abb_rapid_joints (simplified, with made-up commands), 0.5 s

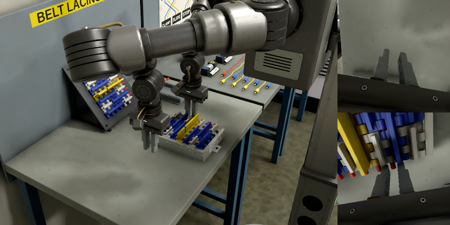R joints 76 -4 -116 96 -66 -16 -80, 377 3 46, 0 0 -100, 100 -1 0, 15. L joints 87 52 -120 132 -66 -23 76, 338 326 120, 0 0 -100, 100 0 0, 18. Torso joints 904. Base. Camera -181 1057 815, 44 -71 -54, -85 -53 0
T_ROB_R: MoveAbsJ [76.3,-4.3,-116.2,95.9,-66.0,-15.9,-79.6], v10, fine, tool0;
T_ROB_R: g_MoveTo 15.4;
T_ROB_L: MoveAbsJ [86.8,51.7,-120.1,132.4,-66.1,-23.0,76.4], v10, fine, tool0;
T_ROB_L: g_MoveTo 17.8;
Set_torso [903.9];
Set_base [0.0,0.0,0.0];

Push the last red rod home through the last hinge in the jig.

T_ROB_R: MoveAbsJ [80.0,4.4,-115.8,100.7,-65.4,-14.4,-84.1], v150, fine, tool0;
T_ROB_L: MoveAbsJ [86.8,51.6,-120.0,132.3,-66.1,-23.0,76.4], v10, fine, tool0;
